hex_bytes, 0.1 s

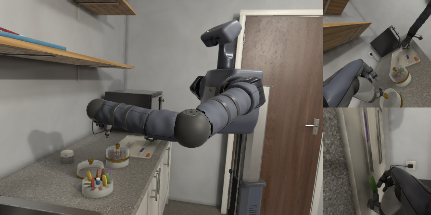R -56 438 1464, -20 75 63, -97 -5 -26, 7, tips 18 31 107, 18 61 108, 6 44 68, -10 41 60, -22 40 55. L -209 225 840, -8 87 48, 15 49 -86, 9, tips 15 -30 125, 15 -63 126, 7 -44 74, -10 -40 66, -22 -39 60. Base. Camera 463, 1 13 99, 100 -5 0

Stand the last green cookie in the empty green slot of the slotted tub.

85E88372380C887810F65800800800800800800800800800800800800800800800800800800800800800E72800800800800800800800800800800800800800800800800800800
